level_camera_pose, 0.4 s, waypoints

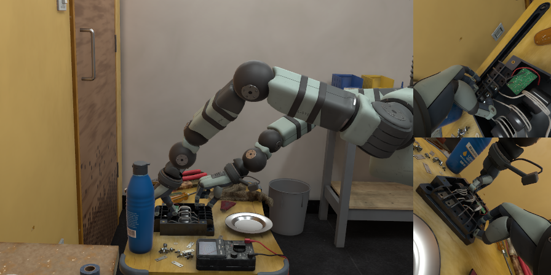R 5 537 1243, -32 95 -4, -94 -32 -13, 5, tips 13 27 103, 13 52 106, 6 38 53, -9 36 46. L -109 543 1163, 20 98 4, 98 -19 -4, 29, tips 13 -10 91, 13 -68 91, 6 -36 62, -9 -34 56. Camera 566, 1 26 97, 100 -3 0
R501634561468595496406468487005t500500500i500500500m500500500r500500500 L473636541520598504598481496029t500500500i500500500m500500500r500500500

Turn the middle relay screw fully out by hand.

R502636561469595497406469486000t502528488i508463476 L472636543520598504598480496029i500501500
